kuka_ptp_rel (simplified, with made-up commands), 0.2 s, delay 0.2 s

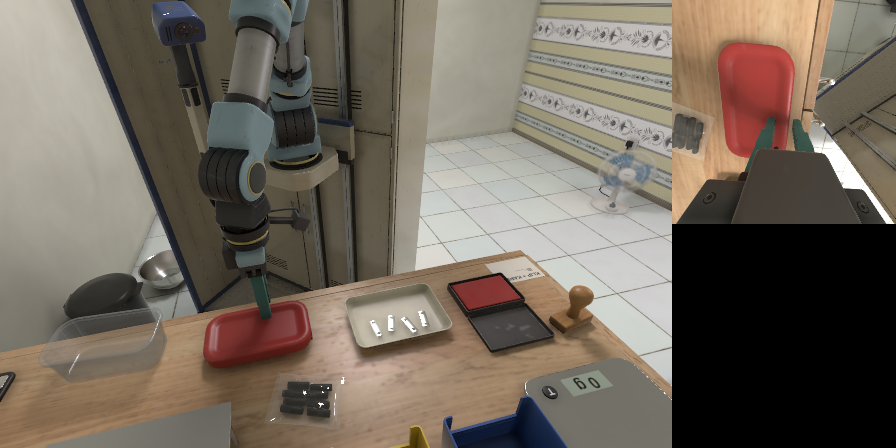R joints 40 30 -24 116 19 38 59, 399 -533 35, 0 0 -100, -70 71 -1, 25. Torso joints 583. Camera 753 -807 474, -48 68 -55, 84 54 -6

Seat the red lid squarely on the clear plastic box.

PTP_REL {A1 0.12, A2 -0.12, A3 0.10, A4 0.15, A5 -0.15, A6 -0.05, A7 -0.44}
GRIP(0.0)
